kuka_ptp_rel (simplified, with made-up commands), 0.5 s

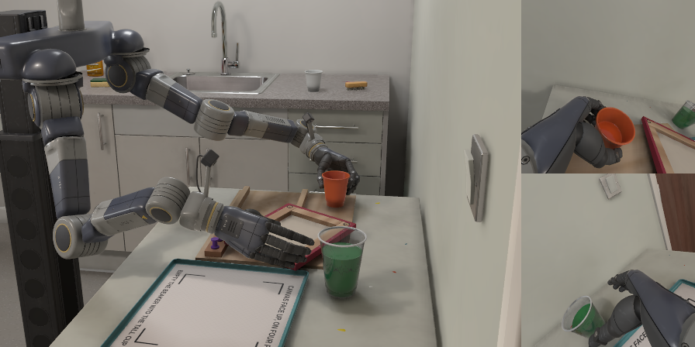R joints 50 33 -23 83 48 -50 42, 638 -400 157, 69 60 -41, 65 -76 1, 96, tips 15 -9 124, 21 103 125, 3 102 125, -12 102 122, -28 102 103. L joints -13 68 94 49 -7 -81 -34, 680 138 71, 1 -87 -49, -100 -1 0, 56, tips 15 -11 124, 21 -83 125, 4 -83 125, -12 -78 122, -28 -80 109. Torso joints 532. Base. Camera 806 -1499 646, -19 93 -31, 98 19 -2

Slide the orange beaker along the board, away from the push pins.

R: PTP_REL {A1 -0.04, A2 0.02, A3 -0.01, A4 -0.05, A5 -0.03, A6 0.03, A7 0.02}
R: GRIP(96.0)
L: PTP_REL {A1 1.00, A2 -0.47, A3 -0.10, A4 -2.02, A5 0.17, A6 1.11, A7 -0.33}
L: GRIP(41.9)
